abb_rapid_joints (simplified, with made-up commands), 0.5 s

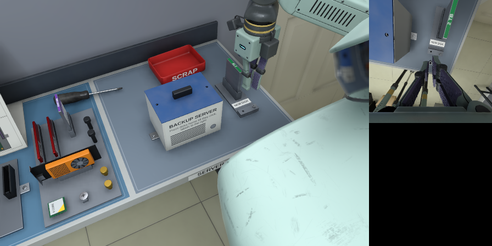R joints 86 107 -56 123 124 -106 -144, 529 -103 129, -1 0 -100, 20 -98 0, 7. Torso joints 561. Camera 104 249 611, 60 -24 -77, -42 -91 -4
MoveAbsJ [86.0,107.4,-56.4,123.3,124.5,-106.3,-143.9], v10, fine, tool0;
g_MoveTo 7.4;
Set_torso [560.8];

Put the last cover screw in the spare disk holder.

MoveAbsJ [88.7,103.9,-65.0,131.0,117.3,-98.5,-132.7], v150, fine, tool0;
g_MoveTo 0.0;
